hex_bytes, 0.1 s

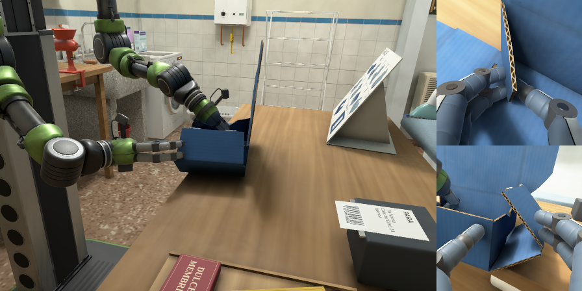R -88 272 671, 98 -5 18, 17 -22 -96, 60, tips 0 -38 145, 12 37 146, -12 41 147. L 50 321 872, 65 71 26, 33 3 -94, 0, tips 0 5 144, 12 -10 146, -12 -7 146. Base. Camera 1206, 1 37 93, 100 -3 0

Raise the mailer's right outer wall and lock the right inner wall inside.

83F7AC825855666743829800800800800800800800800800800800800800800800FFF800800800800800800800800800800800800
